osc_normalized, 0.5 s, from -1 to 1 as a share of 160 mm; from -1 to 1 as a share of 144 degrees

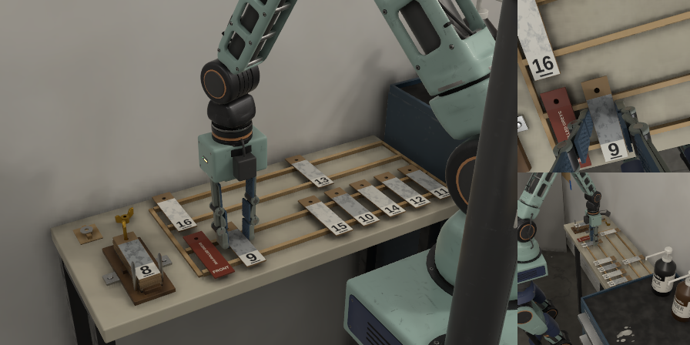R 439 147 30, 0 0 -100, 0 -100 0, 35. Base. Camera -452 579 738, 76 -41 -51, -48 -88 -1

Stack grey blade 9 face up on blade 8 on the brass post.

[0.034, 0.146, 0.342, -0.002, 0.001, 0.000, 0.62, 0.000, 0.000, 0.000]
